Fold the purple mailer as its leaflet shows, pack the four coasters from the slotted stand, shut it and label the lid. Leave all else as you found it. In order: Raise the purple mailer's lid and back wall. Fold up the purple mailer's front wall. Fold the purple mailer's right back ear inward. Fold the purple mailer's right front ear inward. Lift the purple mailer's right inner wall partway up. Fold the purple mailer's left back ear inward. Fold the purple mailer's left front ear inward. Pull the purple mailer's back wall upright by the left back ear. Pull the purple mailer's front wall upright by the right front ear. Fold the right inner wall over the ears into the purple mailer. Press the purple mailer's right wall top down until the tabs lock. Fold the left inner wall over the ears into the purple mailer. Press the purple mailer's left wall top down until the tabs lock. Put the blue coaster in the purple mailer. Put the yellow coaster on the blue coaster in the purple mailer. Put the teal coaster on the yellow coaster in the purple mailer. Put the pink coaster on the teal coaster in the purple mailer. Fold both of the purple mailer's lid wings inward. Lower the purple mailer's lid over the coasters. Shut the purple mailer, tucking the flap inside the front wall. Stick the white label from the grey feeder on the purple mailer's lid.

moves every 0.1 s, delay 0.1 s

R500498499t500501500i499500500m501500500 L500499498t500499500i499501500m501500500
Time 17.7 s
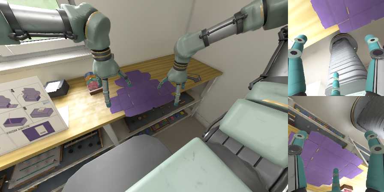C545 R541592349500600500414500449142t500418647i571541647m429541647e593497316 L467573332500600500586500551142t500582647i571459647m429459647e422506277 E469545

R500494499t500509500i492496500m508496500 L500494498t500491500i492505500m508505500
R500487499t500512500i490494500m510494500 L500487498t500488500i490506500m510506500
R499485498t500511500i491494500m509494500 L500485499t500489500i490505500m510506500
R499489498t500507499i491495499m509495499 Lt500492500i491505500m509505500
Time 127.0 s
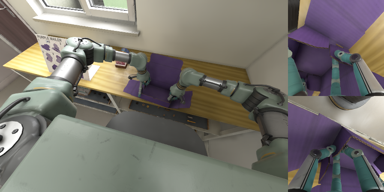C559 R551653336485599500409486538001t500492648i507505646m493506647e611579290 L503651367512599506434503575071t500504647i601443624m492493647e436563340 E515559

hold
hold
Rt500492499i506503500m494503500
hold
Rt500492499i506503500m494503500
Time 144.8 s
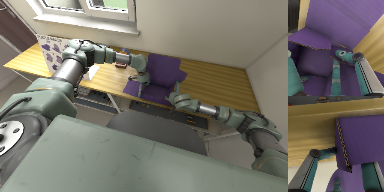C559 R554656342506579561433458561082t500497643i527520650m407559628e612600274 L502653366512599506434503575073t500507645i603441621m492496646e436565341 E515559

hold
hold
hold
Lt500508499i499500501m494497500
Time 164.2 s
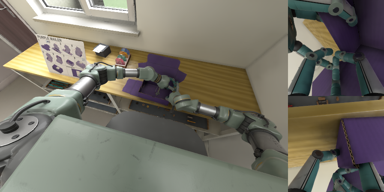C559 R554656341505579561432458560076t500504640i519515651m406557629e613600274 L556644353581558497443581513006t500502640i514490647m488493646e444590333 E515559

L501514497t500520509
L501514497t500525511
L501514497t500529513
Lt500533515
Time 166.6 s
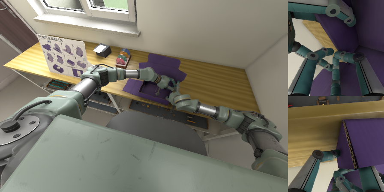C559 R555657343505579561432458560081t500506639i520514652m399557624e614601275 L556645355582558497443581513005t500504641i513492647m488493646e445591334 E515559

R499501502 L501510496
R499500502 L501499496e500494503
R499499502 L501490497e498487506
R498498501 L497485497e494485506
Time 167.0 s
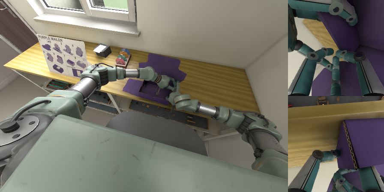C559 R555657343505579561432458560082t500506638i520515652m399558624e613601275 L556642354581558497443581513012t500513646i513493647m488493646e445588336 E515559

Rt500509493m501500501 L481486500i500498500e480488503
Rt500510493 L463487503500501501500t500530504e466491499
Ri483488493 L452491504502506502500t500522502i502494501e463493497
Rt500509493i484486492 L456493503505512503500t500493499i500497500
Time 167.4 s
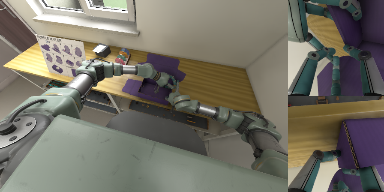C559 R553657342504579562432457559084t500508638i520516652m399559623e612601273 L549638353580559496442580513032t500545653i512494646m488493646e434584335 E515559

L468494501508517504500t500472495i500499500
L477497499509519506500t500471494
L482499498509520506500t500482495
L483499498508520506500
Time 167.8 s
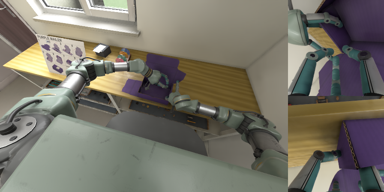C559 R554657342505579561432458560084t500508638i520516652m400558624e613601273 L538637354576564487442575532016t500519648i513493646m488493646e431583334 E515559

L482499498508521506500t500497499
L482499498509521506500
L482499498509520506500
L483500498509520506500
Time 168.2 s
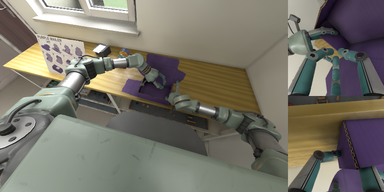C559 R554657342505579561432458560084t500508638i520516652m400558624e612601273 L532637353566571476448567553013t500515647i513493646m488493646e432581335 E515559

L483500498509520506500
L483500498509520507500
L482500498509520507500
L483500498509520506500
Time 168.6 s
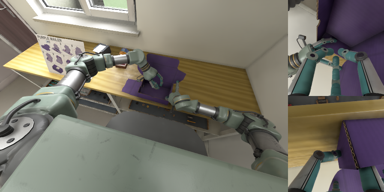C559 R554657342505579561432458560084t500508638i520516652m400558624e612601273 L526638353554578469458557571013t500515647i513493646m488493646e433578337 E515559

L483500498509520506500
L483500498509520506500e508489505
L483500497509520507500
L483499497509521506500
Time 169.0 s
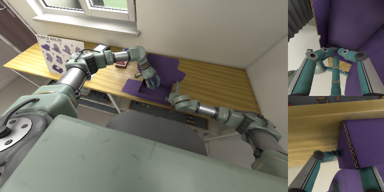C559 R554657342505579561432458560084t500508638i520516652m400558624e612601273 L519638352540585467473546585013t500514647i513493646m488493646e435574338 E515559

L483500497509521506500
L483500498509520506500
L483500497509520506500
L483501497509520506500
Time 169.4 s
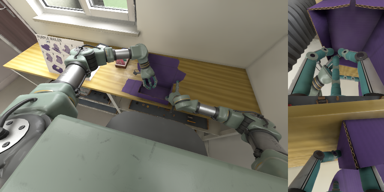C559 R554657342505579561432458560084t500508638i520516652m400558624e612601273 L513639352526591468492535593013t500514647i513493646m488493646e436571339 E515559

L484505496509520506500
L485512495509519506500
L487524494506514505500
L490532492
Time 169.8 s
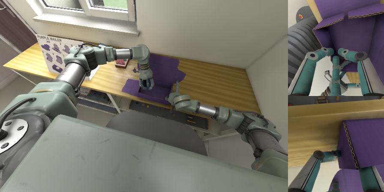C559 R554657342505579561432458560084t500508638i520516652m400558624e612601273 L507642351512596474513525596013t500514647i513493646m488493646e436571339 E515559

L492526490501503501500
R501499500500498499500 L495514488501500500500
R502499504500493499500 L498502485501493500500
R504499508500487499500 L500499482500486500500
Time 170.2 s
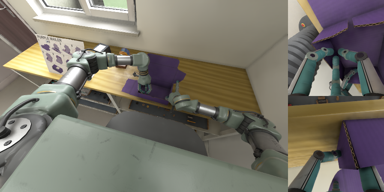C559 R554657342504579561431458559084t500508638i520516652m400558624e613600273 L505650348510596475516523596013t500514647i513493646m488493646e435576337 E515559

R505499512500482499500 L503498479500482500500
R506498514500481499500 L504499480500482500500
R504498510501486499500 L503499486500487500500
R502498505
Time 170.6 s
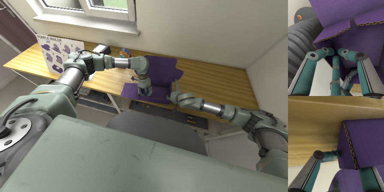C559 R555657346492579561421458544084t500508638i520516651m400558624e618594273 L506650342514596478497523597012t500514647i512494646m488493646e431576337 E515559

Li500498501
R500499499500500500500
hold
hold
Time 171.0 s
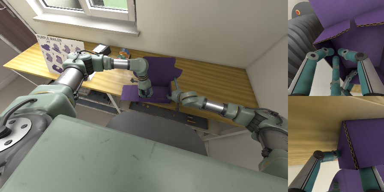C559 R555657347490579561419458541084t500508638i520516651m400558624e618594273 L506650341515596478493523597012t500514647i512493647m488493646e431576337 E515559

R499498499t500491506i503496498
Rt500490503i511495499e499496505
Rt500492500i512493498
Rt500492500i511494498
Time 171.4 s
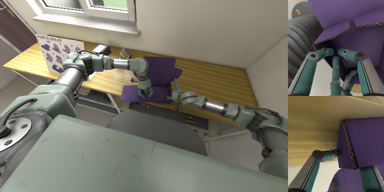C559 R555657347490579561419458542081t500500641i526513651m400558624e618593274 L506650341515596478493523597012t500514647i512492647m488493646e431576337 E515559

Rt500489502i508499498 Li500501499
Rt500486504i503505498
Rt500485504i498507498
Rt500484504 Li501500500
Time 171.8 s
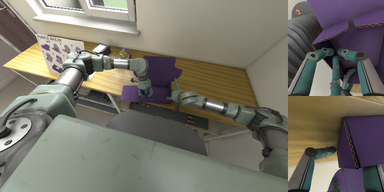C559 R555657347490579561419458542094t500487643i534513648m400558624e618593274 L506650341515596478493523597012t500514647i512493646m488493646e431576337 E515559

Rt500484503
Rt500488502i500502500
Ri500501500
hold
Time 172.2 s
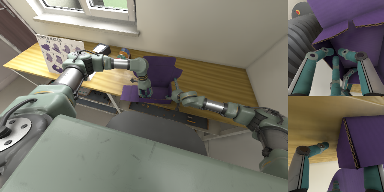C559 R555657347490579561419458542105t500469647i531518647m400558624e618593274 L506650341515596478493523597012t500514647i512493646m488493646e431576337 E515559

hold
R497494500 L499486500e500489503
R495488499m500499500 L498473501
R495475498 L497463503
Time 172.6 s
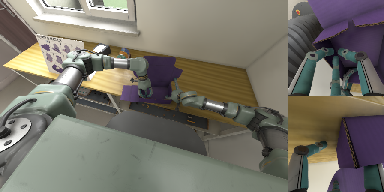C559 R554656347490579561419458542106t500468647i531518647m400557625e618592275 L506646341515596478493523597012t500514647i513493646m488493646e430573337 E515559

R497464496m501499501 L496464502
R499457495t500498500m502499502 L497474501
R501455493t500497500m501500501 L499486500
R511459485t500496500
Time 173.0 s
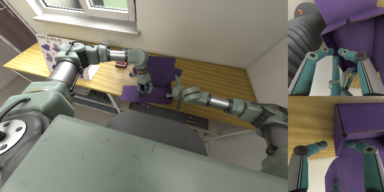C559 R554643346490579561419458541106t500466647i531518647m402556626e620586276 L505637342515596478493523597012t500514647i513493646m488493646e429566338 E515559

R520464477t500497500
R519477479t500498500
R511488487
hold
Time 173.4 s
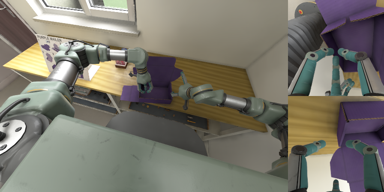C559 R559634340490579561419458541108t500463647i531518647m402556627e626581272 L505637342515596478493523597012t500514647i513493646m488493646e429566338 E515559

hold
hold
hold
Rt500505500i495497499m525486518 L486495497t500504500i504498500m496498500
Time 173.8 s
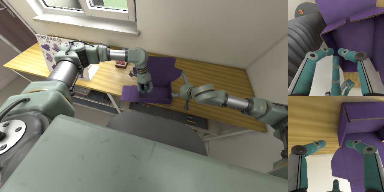C559 R560634340490579561419458542108t500463647i531518647m402556627e627580271 L505637342515596478493523597012t500514647i513493646m488493646e429566338 E515559

Rt500513500i489493500m537479520 L473491495t500513500i511493500m489494500
Rt500513500i489494500 L462488494t500520500i518490500m482490500
Rt500514500i489494500m519489505 L460488493t500523500i522487500m478487500
Rt500510500i489494499m513493501 L463489494t500518500i517490500m482490500
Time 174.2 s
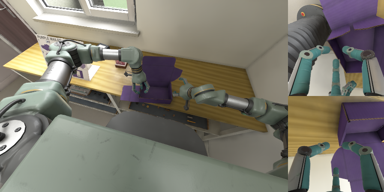C559 R560634340490579561419458541066t500475647i522512647m436537646e627580271 L496634341515596478493523597043t500531647i525486646m475486647e422565337 E515559

R498499499500499499500i494497499m511494500 L468490496500499500500
R495499501498493497500t500505500i495497500m510494500 L474491498502497499500
R490499504496486494500m511494500 L479492499505495498500
R486499506495480492500m511494500 L483493500507493497500
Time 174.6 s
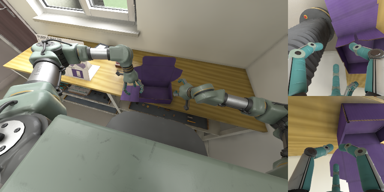C559 R558634340489580559415461536041t500485647i513508647m451528646e626579273 L485631340517597481491521597073t500545647i539478646m461478647e408562331 E515559

R484499507495478491500m511494500 L487494501509491497500
R484499507495478491500m510494500 L491496503510490496500
R484500506495478491500m510494500 L495496504510490496500
R484500507494479491500m510494500 L497497504510490496500
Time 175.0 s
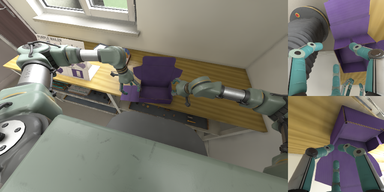C559 R553634343483585550405473515030t500486647i512507647m464521647e623574280 L481630342523597494481511598073t500545647i539478646m461478646e401562327 E515559

R484500506494478491500m510494500 L498496504510490496500
R483499507494478491500m510494500 L498497504510490496500
R484499506495478491500m510494500 L498497504510490496500
R484499506495479491500m510494500 L498497504510490496500
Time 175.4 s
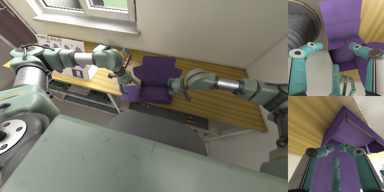C559 R547635345481590539402484491021t500486647i512507647m476514647e618569287 L481629344527596508469500595073t500545647i539478646m461478646e397563324 E515559

R484499506495479491500m510494500 L498496504510490496500
R484500506494478491500t500501499i499499499m501499499 L498496504510490496500
R484499507494478491500t500504498i494497497m503498498 L498497504510490496500
R484500507494478491500t500499500i501500500m505497500 L498497504511490496500
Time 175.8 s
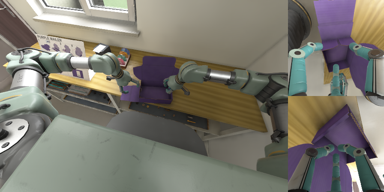C559 R541635347483594528406493466014t500488646i510506646m482510646e610565295 L480628346530593523458491590073t500545647i539478646m461478646e394564321 E515559

R483499506495478491500i502501501 L498497504511490496500
R483500506495478491500 L498497504510490496500
R484499506495478491500 L498497504510491496500
R484499507495479491500 L499497503507494497500
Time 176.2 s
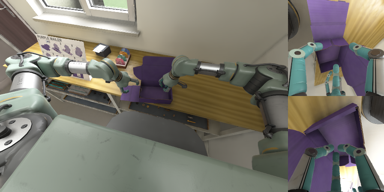C559 R536636350487598518418499443012t500486647i512507647m488507647e601562302 L479628349530587538447483583073t500545647i539478646m461478646e392567319 E515559

R485502506495480492500
R491514505496486494500
R498528504
R503538503
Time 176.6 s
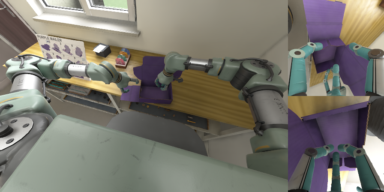C559 R532638352492599511430502429012t500486647i512507647m488507647e594562306 L479627349531586542444481581073t500545647i539478646m461478646e392568318 E515559

R505541503
R506541503
R505540502
R503532501501500500500
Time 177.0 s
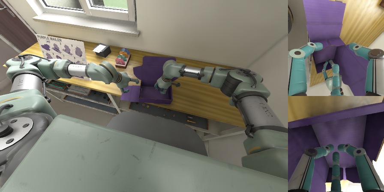C559 R533655353492599510430502429012t500486647i512507647m488507647e590574304 L479627349531586541445481581073t500545647i539478646m461478646e392568318 E515559

R501524500
R501517499
R501514499 L501499498
R501514498
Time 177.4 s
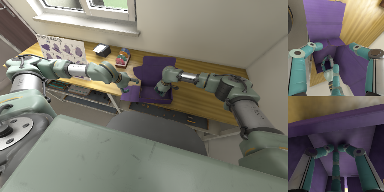C559 R534661354492599511430502429011t500486646i510506645m488507647e588579304 L479627349531586542444481581073t500545647i539478646m461478646e392568319 E515559

R501518498
R501518498i503502502
Ri504502503
Ri504502502
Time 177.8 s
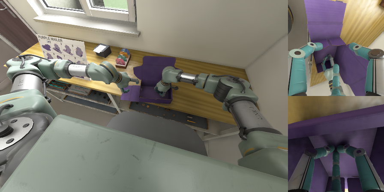C559 R534662356493599512430504429010t500487645i509506644m488508646e588580305 L479627350531586542445481581073t500545647i539478646m461478646e392568320 E515559

Rt500501500i499499500m505497498
Rt500504498i495496498m508494496
Rt500505498i494495497m510493495
R500516495t500504499i495496498m509493496
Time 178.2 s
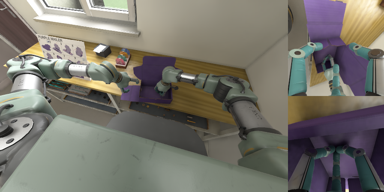C559 R534662356493599512430504429001t500491642i506504642m493505643e588580305 L479627350531586541445481581073t500545647i539478646m461478646e392568320 E515559

Rt500504500i495497498m507495497 L501499500
Rm507495497
Rt500503500m506496497
Rt500502500i497498498m505497497
Rt500501501i498499499m504498498
Rt500500501m503498499
hold
Rt500501501m504498499 L495506498501501502500
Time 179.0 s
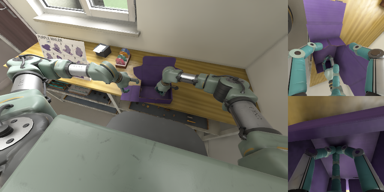C559 R534662356493599513430504429000t500491642i506503642m494504643e588580304 L479627350531586542445481581073t500545647i539478646m461478646e392568320 E515559

L484520495503504504500
Ri497499499m504497498 L474533491503504505500
L469539487502500504500
L469540484502494502500
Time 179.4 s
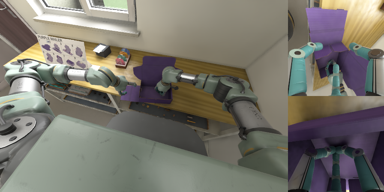C559 R534662356493599513430504429000t500491642i506503642m494504643e588580304 L472637348528586543448476582073t500545647i539478646m461478646e387572314 E515559

L469539482501492502500
L475539484501492501500
L485537491
L495536497
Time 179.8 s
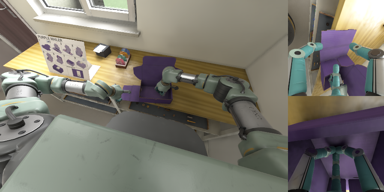C559 R534662356493599513430504429000t500491642i506503642m494504643e588580304 L463650343523586546441474577073t500545647i539478646m461478646e384577307 E515559

L501535500
L503529504
L503517511e509506507
L504506517
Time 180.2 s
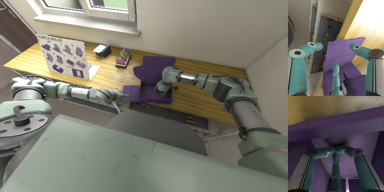C559 R534662356493599513430504429000t500491642i506503642m494504643e588580304 L463661344523586546441474577073t500545647i539478646m461478646e386583308 E515559

L503500521
L504496517
L502490511
L502483505
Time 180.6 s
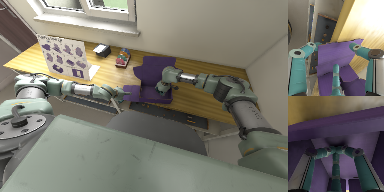C559 R534662356493599513430504429000t500491642i506503642m494504643e588580304 L464660350523586546441474577074t500545647i539477646m461478646e388581310 E515559

L501481501
L503476503500499500500
L506469507500497500500
L509463511500492500500
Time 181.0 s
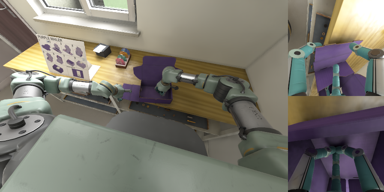C559 R534662356493599513430504429000t500491642i506503642m494504643e588580304 L465653351522586547440474576074t500545647i540477646m461478646e387578311 E515559

L511463513501486500500
L515463512503481500500i498503501
L520462509505479499500i496505501
L526463506506479499500i493505501
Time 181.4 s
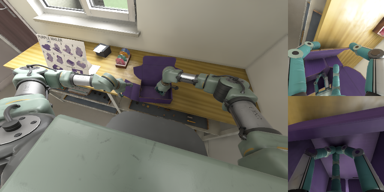C559 R535662356493599513430505429000t500491642i505503642m493504643e588580305 L469640355513584552427473562077t500545647i544475647m461478646e393576318 E515559

L531466503506482497500i492505500
L535470501505484496500i493503500e544500531
Re496507499 L538473500504487495500e546498529
L539479500502489496500e546498527
